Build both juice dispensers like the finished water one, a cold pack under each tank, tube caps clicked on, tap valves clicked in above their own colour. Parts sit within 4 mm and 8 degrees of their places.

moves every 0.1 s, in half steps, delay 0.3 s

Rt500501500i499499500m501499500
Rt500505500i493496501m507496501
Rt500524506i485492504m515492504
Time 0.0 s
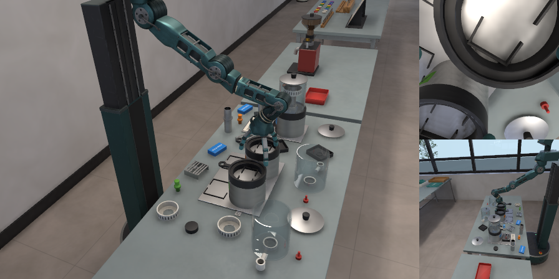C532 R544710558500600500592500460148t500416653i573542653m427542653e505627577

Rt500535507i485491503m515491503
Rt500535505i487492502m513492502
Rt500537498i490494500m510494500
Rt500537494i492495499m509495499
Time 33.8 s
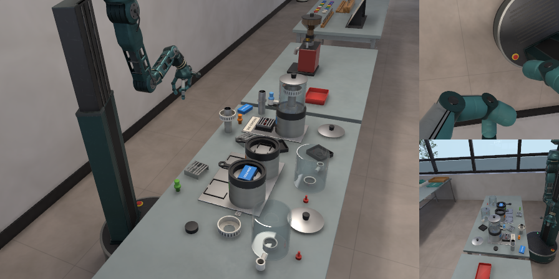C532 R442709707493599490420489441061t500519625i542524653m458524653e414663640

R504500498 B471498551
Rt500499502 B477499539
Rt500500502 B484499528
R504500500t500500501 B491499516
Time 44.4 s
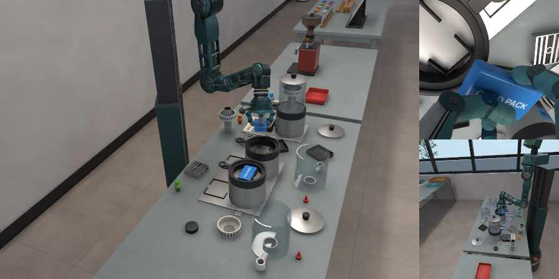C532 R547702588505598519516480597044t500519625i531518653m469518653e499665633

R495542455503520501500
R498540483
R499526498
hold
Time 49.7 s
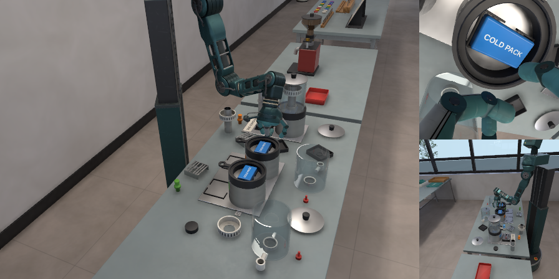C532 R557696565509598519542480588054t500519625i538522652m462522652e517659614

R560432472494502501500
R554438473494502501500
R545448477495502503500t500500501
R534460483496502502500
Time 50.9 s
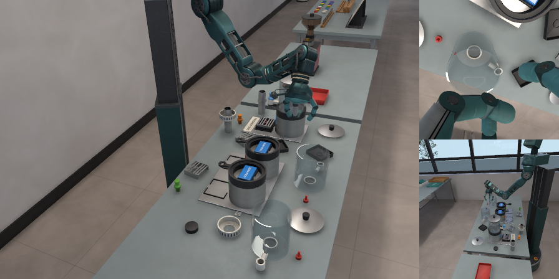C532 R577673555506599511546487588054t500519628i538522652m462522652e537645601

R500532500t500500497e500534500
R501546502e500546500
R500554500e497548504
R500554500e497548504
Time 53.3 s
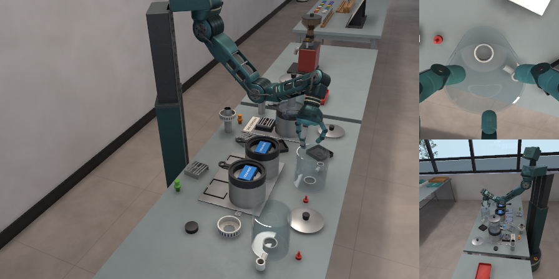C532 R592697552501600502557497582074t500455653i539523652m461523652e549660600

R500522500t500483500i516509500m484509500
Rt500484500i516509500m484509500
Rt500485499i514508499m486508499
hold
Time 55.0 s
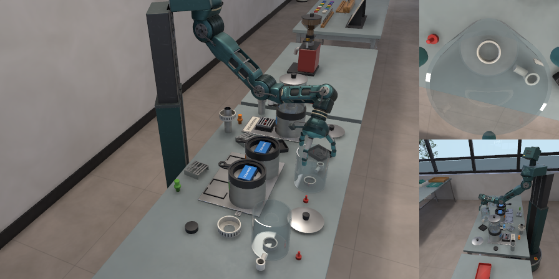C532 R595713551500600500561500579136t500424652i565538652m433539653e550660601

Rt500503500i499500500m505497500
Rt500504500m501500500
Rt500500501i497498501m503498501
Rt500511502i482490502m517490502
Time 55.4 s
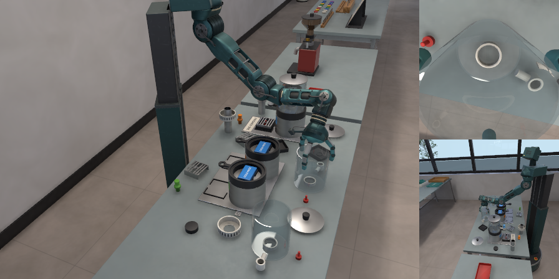C532 R595716551500600500561500579128t500427652i561535652m437536652e550660601

Rt500523501i467481499m533481500
Rt500532500i458476495m543476496
R500496500
R500474500498500501500t500530500
R500448500
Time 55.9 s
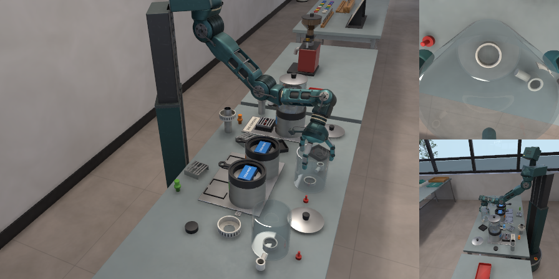C532 R595716551500600500561500579123t500430653i560534652m439535652e550660601

R496418496500494500500
R484402490500488500500
R467396479500480500500
R456402471500472500500
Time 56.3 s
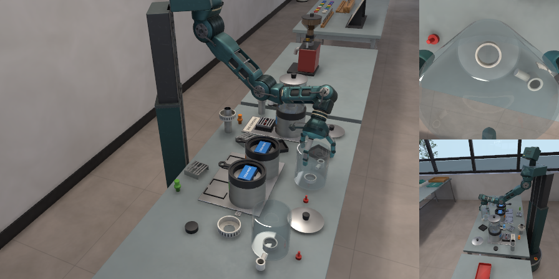C532 R595707551500600500560500580123t500430653i560534652m439535652e550659601

R449406465502468499500
R450410467501466502500
R451416469501468502500
R454422472501470502500
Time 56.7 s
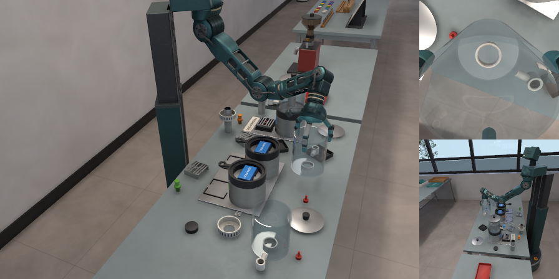C532 R587687546500600500544500590123t500430653i560534652m439535652e547660597

R461434475500476500500
R469450482500480500500
R484470490
hold
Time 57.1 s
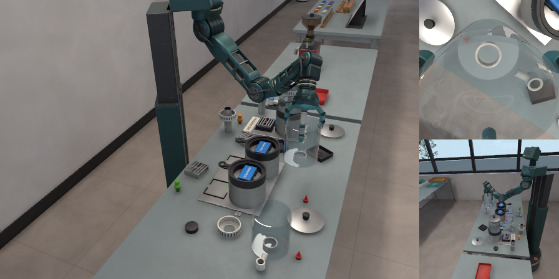C532 R577670539500600500523500597123t500430653i560534652m439535652e545657591

R501498502
Ri458477495m543477496
Ri458477495m543477496
Ri458477495m543477496
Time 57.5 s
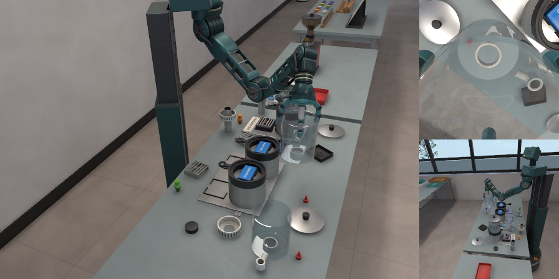C532 R575668538499600500520500598123t500430653i560534652m439535652e544656589

Ri458477495m543477496 B499500502
Ri458478495m543477496 B496500508
Ri458478495m543477496 B492500518
Ri458478495m543477496 B487500529
R497494504i458478495m543477496 B482499539
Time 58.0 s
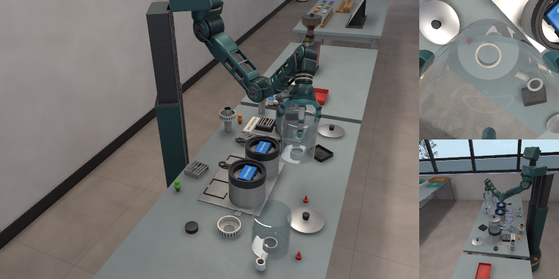C532 R575668539499600500520500598123t500430653i560534653m439535652e544656589

Ri458478495m543477496 B478499549
R497496504500498500500i458478495m543477496 B474499556
Ri458478495m543477496 B471498563
Ri458478495m543477496 B468498570
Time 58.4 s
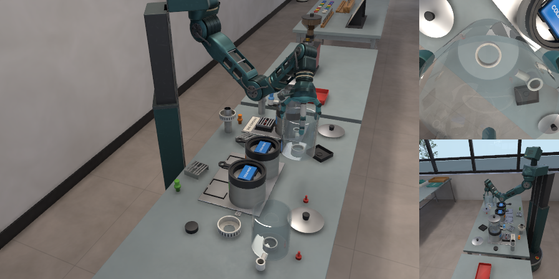C532 R578668550499600500509500600123t500430653i560534653m439535652e542656596

R498496501i458478495m543477496 B466497575
Ri458478495m543477496 B463497579
R498496501i458478495m543477496 B462497582
Ri458478495m543477496 B461497584
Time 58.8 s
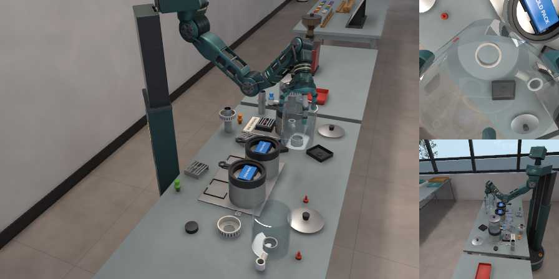C532 R580669567499600500492500600123t500430653i560534653m439535652e536656609

Ri458478495m543477496 B460497586
R500498500i458478495m543477496 B460497586
Ri458478495m543477496 B461497585
Ri458478495m543477496 B462497582
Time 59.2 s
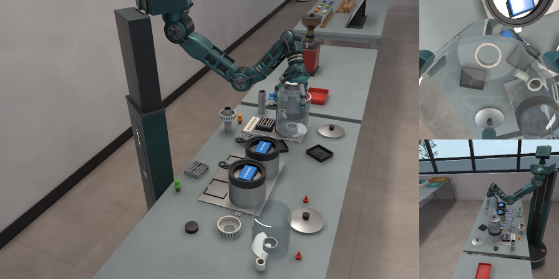C532 R578668592499600500469500595123t500430653i560534653m439535652e525656622

Ri458478495m543477496 B463497579
Ri458478495m543477496 B466497573
Ri458479495m543477496 B469497567
Ri457479495m543478496 B472498559
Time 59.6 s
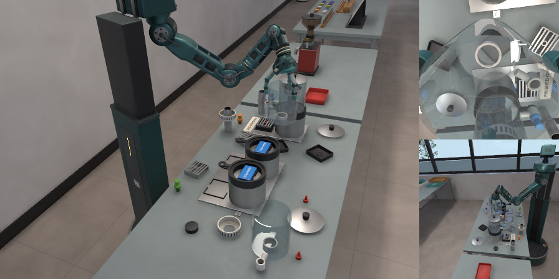C532 R570668615499600499447500585123t500430653i560534653m439535652e511656632

R502498499i457479495m543478496 B475498551
Ri457479495m543478496 B479499544
Ri457479495m543478496 B483499536
Ri457479495m543478496 B488499527
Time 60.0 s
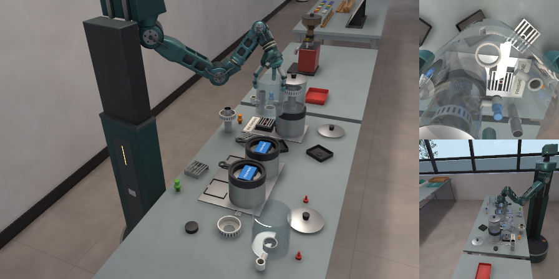C532 R558668633499600499430500572123t500430653i560534653m439535652e499656637

Ri457479495m543478496 B492499518
R502498499i457479495m544478496
Ri457479495m544478496 B494499500
Ri457479495m544478496 B485499495
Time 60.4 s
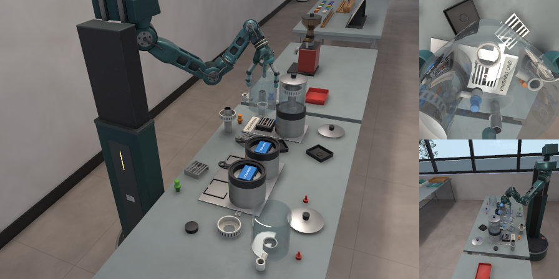C532 R553668639499600499425500566123t500430653i560534653m439535652e494656638

Ri457479495m544478496 B471499490
Ri457479495m544478496 B460500482
Ri457479495m544478496 B450501476
R495492489502502499500i457479495m544478496 B442501474
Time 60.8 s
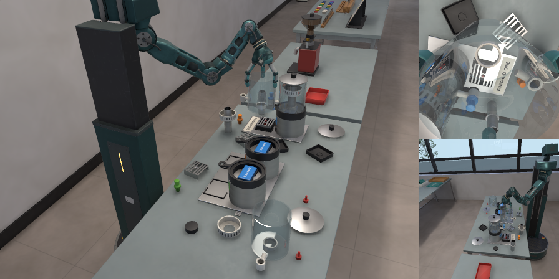C532 R552669637499600499425500566123t500430653i560534653m439535652e491656633

Ri457479495m544478496 B435501474
Ri457479495m544478496 B432502472
Ri457479495m544478496 B430502470
Ri457479495m544478496 B431502472
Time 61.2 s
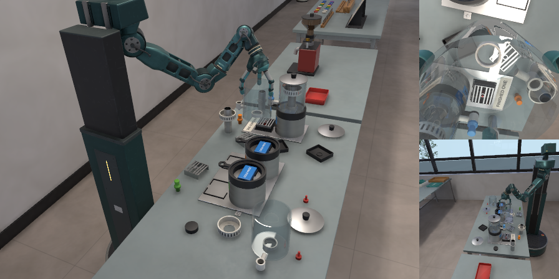C532 R543668610499600500429500570123t500430653i560534653m439535652e482656609

Ri457480495m544478496 B433502474
Ri457480495m544478496 B438502475
Ri457480495m544478496 B444502478
Ri457480495m544478496 B453502482
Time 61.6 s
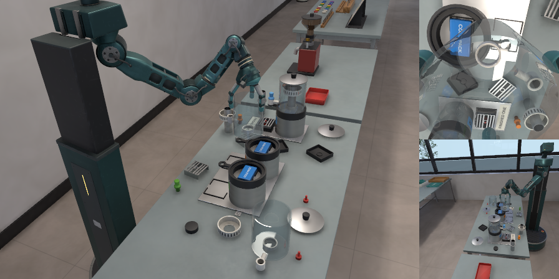C532 R529668576499600500434500575123t500430653i560534653m439535652e468656579

Ri457480495m544478496 B463502487
Ri457480495m544478496 B474501492
Ri457480495m544478496 B487501498
Ri457480495m544479496
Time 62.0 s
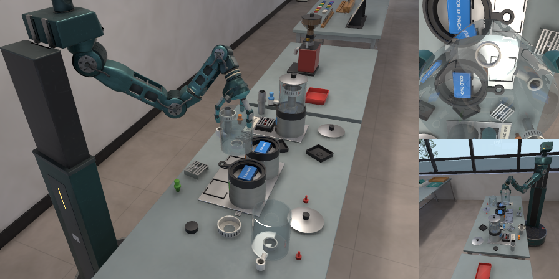C532 R516668550500600500439500579123t500430653i560534652m439535652e457656559

Ri457480495m544479496
R503500505i457480495m544479496
Ri457480495m544479496
Ri457480495m544479496
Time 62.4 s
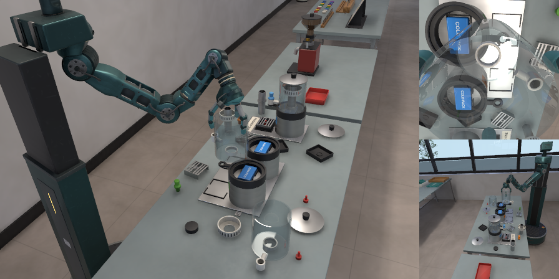C532 R513668545500600500440500580123t500430653i560534652m439535652e455656556

Ri457480495m544479496
Ri456480495m544479496
Ri456480495m544479496
Ri456480495m544479496
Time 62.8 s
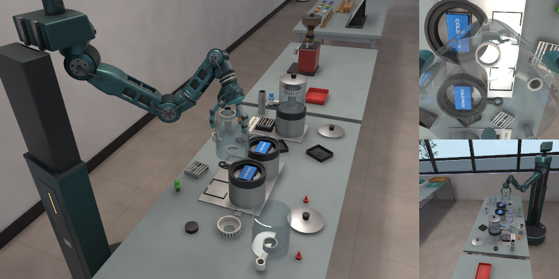C532 R513668546499600500440500580123t500430653i560534652m439535652e455656556

Ri456480495m544479496
R500496496500496500500i456480495m544479496 B500500500
R512496485500486500500i456480495m544479496
R528498472500472500500i456481495m544479496
